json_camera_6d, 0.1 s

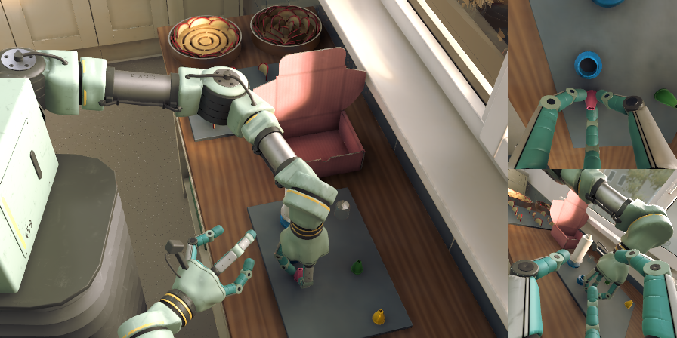R -29 137 1096, 59 -56 59, 81 44 -39, 76, tips 0 -46 147, 39 23 147, -40 23 147. L 95 207 1223, -1 67 74, 77 -47 43, 18, tips 0 15 147, 16 -9 147, -15 -9 147. Base. Camera 1839, 1 -67 -74
{"right": {"position": [-0.029, 0.137, 1.096], "rotation": [0.039, -0.705, -0.708, 0.808, 0.439, -0.392], "gripper": 0.076, "thumb": [0.000, -0.046, 0.147], "index": [0.039, 0.023, 0.147], "middle": [-0.040, 0.023, 0.147]}, "left": {"position": [0.095, 0.207, 1.223], "rotation": [-0.638, -0.576, 0.511, 0.770, -0.470, 0.431], "gripper": 0.018, "thumb": [0.000, 0.015, 0.147], "index": [0.016, -0.009, 0.147], "middle": [-0.015, -0.009, 0.147]}, "base": [0.000, 0.000, 0.000]}

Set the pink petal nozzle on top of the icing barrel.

{"right": {"position": [-0.029, 0.136, 1.096], "rotation": [0.039, -0.705, -0.708, 0.808, 0.439, -0.393], "gripper": 0.076, "thumb": [0.000, -0.047, 0.147], "index": [0.040, 0.023, 0.147], "middle": [-0.040, 0.023, 0.147]}, "left": {"position": [0.094, 0.169, 1.193], "rotation": [-0.687, -0.543, 0.483, 0.727, -0.509, 0.461], "gripper": 0.001, "thumb": [0.000, 0.007, 0.143], "index": [0.005, -0.003, 0.141], "middle": [-0.004, -0.003, 0.141]}, "base": [0.000, 0.000, 0.000]}
